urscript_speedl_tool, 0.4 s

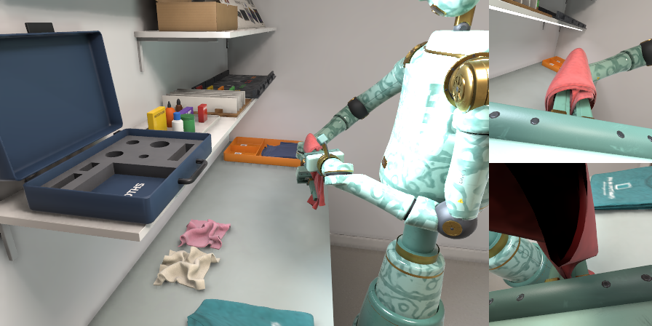R 254 563 1057, 6 49 -87, -100 0 -7, 5. L 228 391 1062, -16 1 99, 98 -8 16, 4. Base. Camera 1606, 0 38 92, 100 0 0

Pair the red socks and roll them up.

speedl(in_tool([0.020, 0.001, -0.013, 0.01, 0.09, 0.00]), a=5) # right
rq_move(254) # right
speedl(in_tool([0.002, 0.002, 0.000, -0.01, 0.01, -1.31]), a=5) # left
rq_move(255) # left
set_base([0.000, 0.000, 0.000])
